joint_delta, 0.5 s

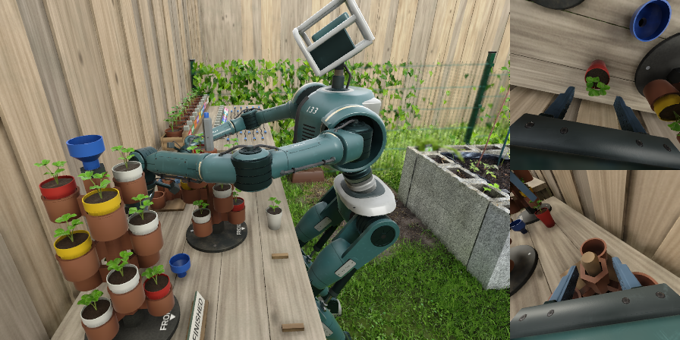R joints 69 35 -82 63 -54 36 -62, 653 -120 80, 43 73 -54, 86 -50 1, 62. L joints 90 32 -94 61 -96 73 -150, 649 244 129, 26 -1 -97, 1 100 0, 72. Torso joints 299. Base. Camera 341 955 611, -4 -91 -41, -100 5 -2

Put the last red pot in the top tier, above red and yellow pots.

R501501497504497492507468 B500500500
